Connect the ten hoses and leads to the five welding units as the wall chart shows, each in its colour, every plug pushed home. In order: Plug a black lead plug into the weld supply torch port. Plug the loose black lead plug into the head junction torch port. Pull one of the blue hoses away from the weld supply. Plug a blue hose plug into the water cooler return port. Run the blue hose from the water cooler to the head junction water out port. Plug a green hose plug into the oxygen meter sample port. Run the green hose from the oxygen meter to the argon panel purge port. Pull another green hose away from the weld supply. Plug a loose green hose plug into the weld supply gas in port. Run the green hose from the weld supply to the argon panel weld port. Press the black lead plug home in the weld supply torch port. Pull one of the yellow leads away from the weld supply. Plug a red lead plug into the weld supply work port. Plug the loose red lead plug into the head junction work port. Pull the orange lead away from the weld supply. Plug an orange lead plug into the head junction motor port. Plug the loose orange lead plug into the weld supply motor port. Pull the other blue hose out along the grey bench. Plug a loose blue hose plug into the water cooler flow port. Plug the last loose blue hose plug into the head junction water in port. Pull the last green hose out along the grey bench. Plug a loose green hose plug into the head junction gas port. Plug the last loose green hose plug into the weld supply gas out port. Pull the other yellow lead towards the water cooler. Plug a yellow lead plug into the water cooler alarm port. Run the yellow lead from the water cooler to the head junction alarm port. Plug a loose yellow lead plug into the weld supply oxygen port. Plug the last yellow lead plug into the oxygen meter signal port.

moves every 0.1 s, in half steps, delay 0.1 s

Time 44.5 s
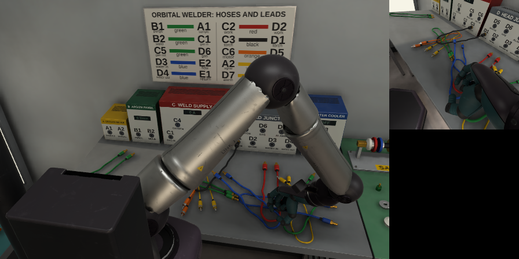C532 R549678407457589486469500595012t518528606i518566608m506544574r490540566l479539559e532562381

R506492502502500497500e517498408
R509488504503500492500e512500417
R512486503503500492500e507498431
R509488504e503498452
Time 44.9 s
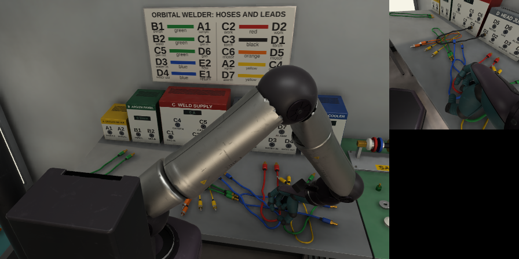C532 R550677407459590486469500595012t518528606i518566608m506544574r490540566l479539559e536562367

R506492502502500497500
hold
hold
hold
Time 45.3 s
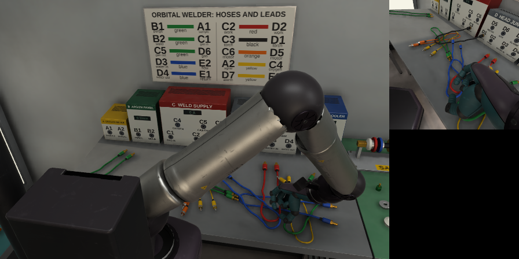C532 R551676407461591487469500595012t518528606i518566608m506544574r490540566l479539559e536562361

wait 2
R494502498e504504491
R488506497498500503500e509510475
R483508496497498505500e516522453
R483508496497496505500e521532435
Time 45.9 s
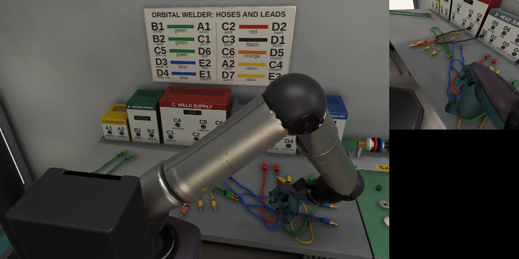C532 R550677407460591487469500595012t518528606i518566608m506544574r490540566l479539559e537562360

Re520540418
R496500499e519546409
R506494502502502497500e513546408
R513488502503504495500e507542416
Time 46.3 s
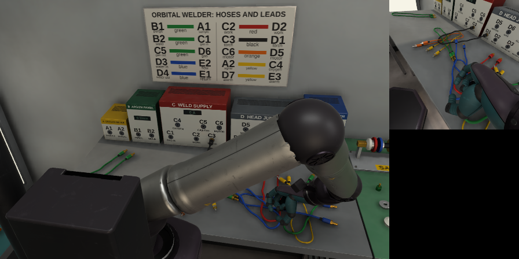C532 R549678407458590485467501594012t518528606i518566608m506544574r490540566l479539559e540568348

R513488502504504493500e502532435
R509490501e501520458
R504494501e500510478
Re501504491
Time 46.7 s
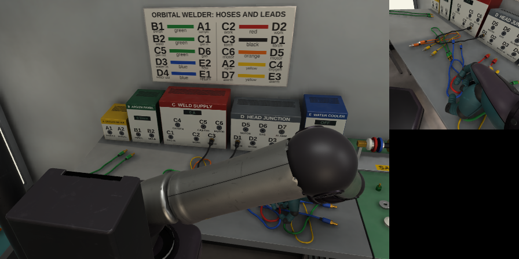C532 R551676407461591487469500595012t518528606i518566608m506544574r490540566l479539559e541573337

hold
hold
hold
R477496516494516491500t500499500i500501500
R457492536488534482500
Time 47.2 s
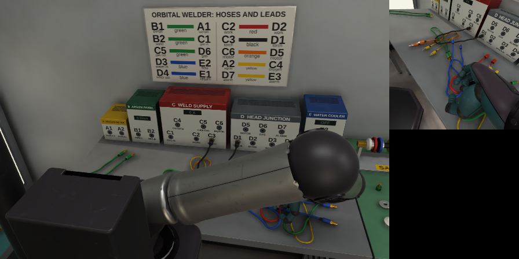C532 R551676407461591487469500595012t518528606i518566608m506544574r490540566l479539559e541574336

R441492569478562471500
R440494592470582466500
R449496596469588470500
R459496588474586478500
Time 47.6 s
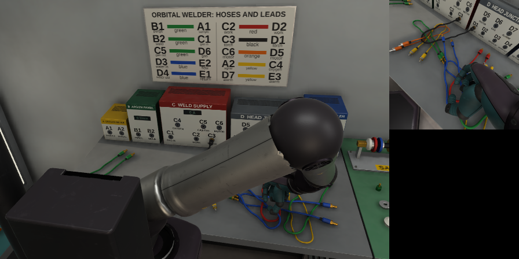C532 R544675416469594487496513599013t517527606i518567608m506544574r490540566l479539559e534561343

R467498579479580484500
R472496575488578490500
R474496576496578492500
R474496576502580497500
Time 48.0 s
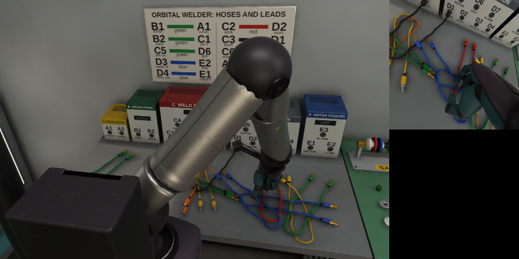C532 R538676430472595487542524588013t517527606i518567608m506544574r490540566l479539559e522548367

R470496578511586498500
R467496591523596494500
R459504600535604490500
R453516605543604482500
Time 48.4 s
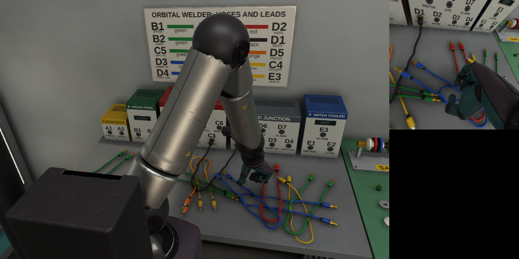C532 R534676444471596505578520560013t517527606i518567608m506544574r490540566l479539559e508543386

R450532591540594479500
R457544562530570479500
R466546533519544486500
R480532513510522492500
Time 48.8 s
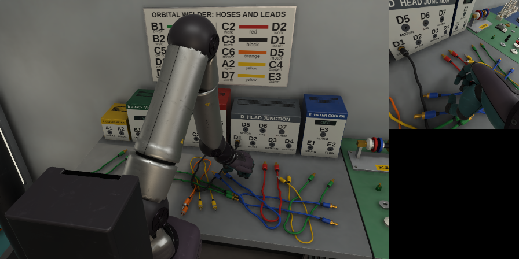C532 R527679461491593536599504515013t517527606i518567608m506544574r490540566l479539559e497549406

hold
hold
hold
hold
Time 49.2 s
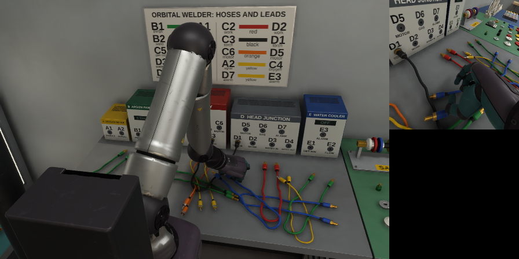C532 R525683463498591541600500506013t517527606i518567608m506544574r490540566l479539559e496553412

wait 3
R501500498
hold
hold
R504500498500490500500t500502500i500499499
R507498497500478500500t500504499i500496498m500500499r500500499l500500499
R511498498500460500500t500504500i500495500m501500500r500500501l501500500
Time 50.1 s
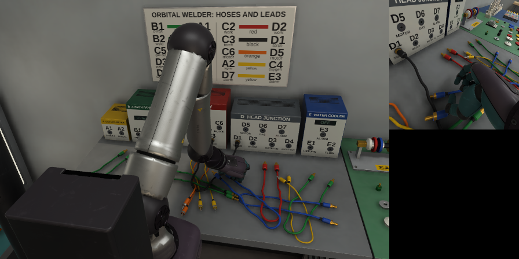C532 R525683463497591541600500507013t518527606i518567608m506544574r490540566l479539559e497553412

R514498500500444500500t500503499i500497499m500500499r500500499
R517498499500434500500t500502501i500498501m500500501r500500501l500500501
R516498498502432501500t500502499i500497499m500500499r500500499l500500499
R514498497502442501500t500500501i500499501m500500501r500500501l500500501
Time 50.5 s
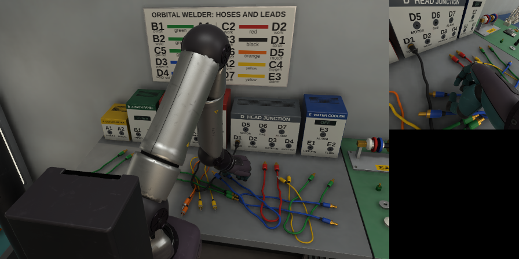C532 R527683463487592538595500532006t518532606i518563607m506544574r490540566l479539559e506553406

R511498498502456501500t500502499i500496499m500500499r500500499l500500499
Rt500499501i500501501m500500501r500500501l500500501
R504498498500486500500t500499500
hold
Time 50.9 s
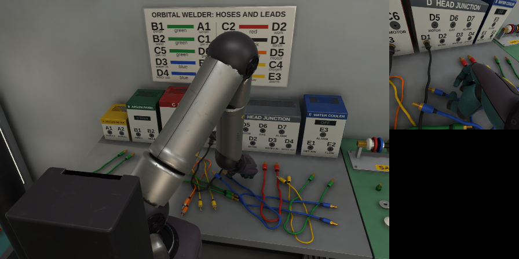C532 R528683463477591533582500557004t518533606i518560607m506544573r490540566l479539559e517555397

hold
hold
hold
R491512506
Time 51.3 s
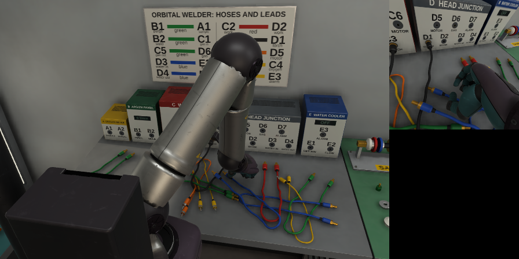C532 R528683463476591533581500559006t517532606i518562608m506544574r490540567l479539560e518555396

R483526515
R480540520
R480548520
R484548513
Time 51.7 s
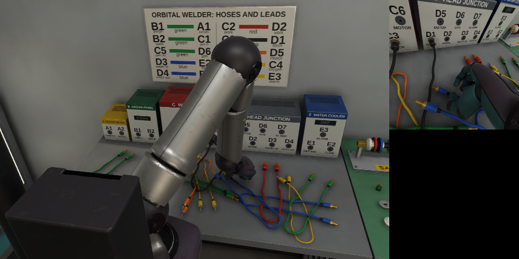C532 R526688465476591533581500559006t517532606i518562608m506544574r490540567l479539560e519558400

R490542508
R496530502
hold
hold
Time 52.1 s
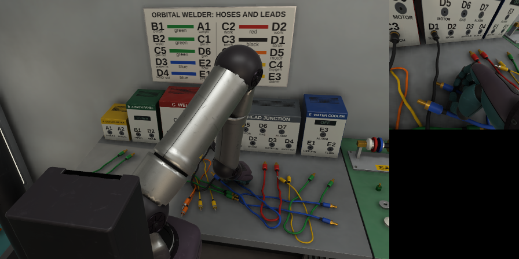C532 R525694467476591533581500559006t518532606i518562608m506544574r490540567l479539560e520564405

Rt500505500i500495500
R499502497502500501500
hold
Ri501496500
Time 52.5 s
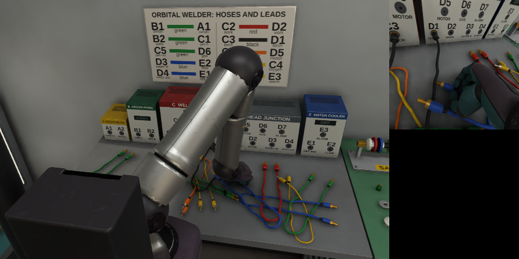C532 R525694467476591533581500559000t518536606i518558607m506544574r490540567l479539560e521565405

Rt499497500i500499500
Rt500500499i501497499m500500499r500500498l500500499
Rt500503498i501496498m500500497r500500497l501500497
R497498498r500500497
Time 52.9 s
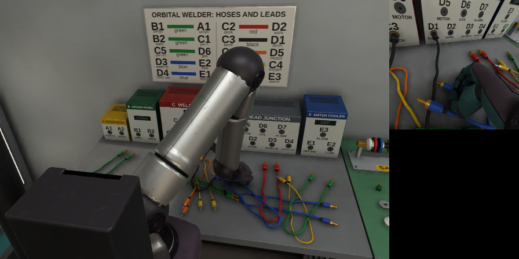C532 R525694467476591533581500559000t518535605i519556607m506544574r490540565l479539559e521565405

R498492496i500496499m500500497r500500497l501500497
R506486487m500500497r500500497
R515478477t500502499i500497499m500500497r500500497l500500498
R515468477m500500497l500500498
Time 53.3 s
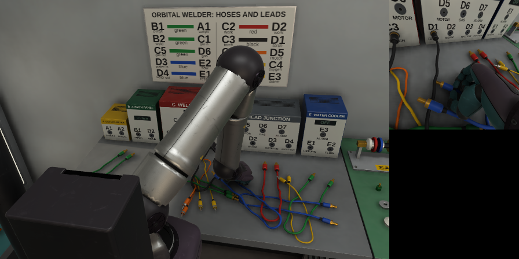C532 R525693466476591533581500559000t518535606i519555608m506544569r490540562l479539556e521564404

R509462482r500501498l500501498
R505468492l500501499
R502480494r499502500l500501500
hold
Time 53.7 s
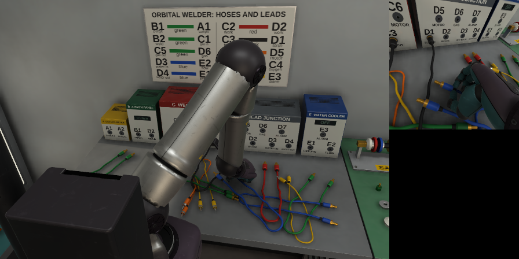C532 R527688464476591534581500559000t518535606i519555608m506544567r490541559l479540554e521560400

R499496497
hold
hold
R517474497500508500500t500503499
R539450495500516500500
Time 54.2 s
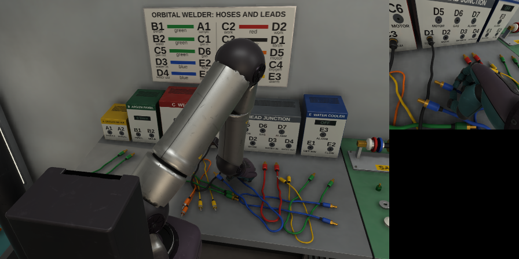C532 R527688463476591533581500559000t518535606i519555608m506544567r490542560l478541554e520559399

R574436496500526500500r500500499
R605440500500534500500i501497499m500500499l500500499
R632458507502542501500
R644476513503548499500
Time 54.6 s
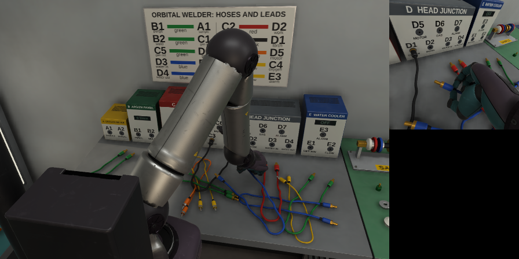C532 R540679463481591537589500546000t518535606i519555608m506544567r490541559l478541554e516553395

R649488517503552499500
R650494519503554499500t500504498i500497498
R651498518501554498500i500496498m500501499r500501499
R652498520501554498500t500505498i500495498m500501498r500501498l500501499
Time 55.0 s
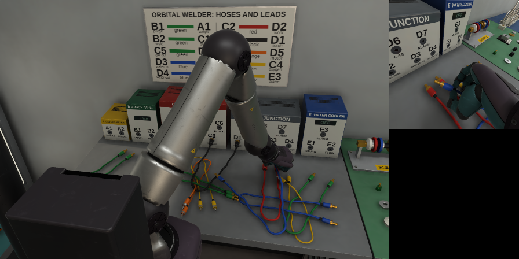C532 R564677466491590542598501519000t518536606i519555608m506544566r490542559l478541553e513555401

R650502522501552498500t500506497i501495497m500501498r500501498l500501498
R645510531501548498500t500507497i501494497m500500498r500501498
R625534546502542497500
R600554563502534497500i501493497m500500499
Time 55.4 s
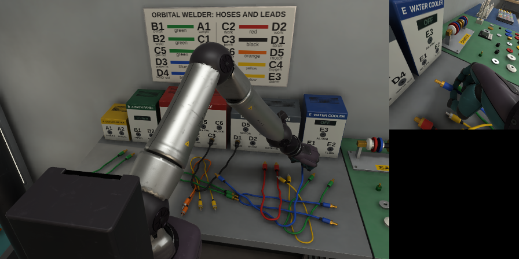C532 R589679470503590543600501491000t518536606i519555608m507545564r490543557l478542552e507566419

R564554573t500507497r500500499
R536540574
R515522553499504497500
hold
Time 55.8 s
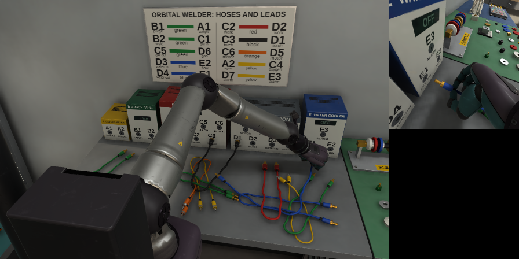C532 R600687481508590543598501479000t518536606i519554608m507545563r490543556l478542551e499591436

Rt500506497i501495497
Rt500504498i501497498
Rm500500501r500500501l501500501
Rm500500502r500499502
